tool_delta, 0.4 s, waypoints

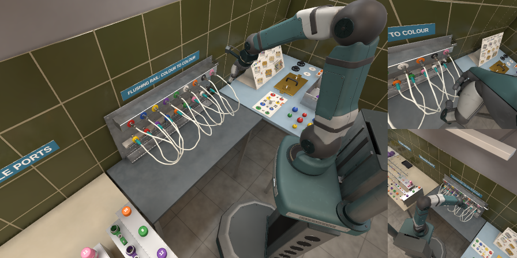R 167 605 818, -39 88 -26, 24 37 90, 17, tips 17 24 106, 17 70 107, 6 43 74. Base. Camera 983, 1 75 66, 100 -1 0

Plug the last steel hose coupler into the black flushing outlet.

done
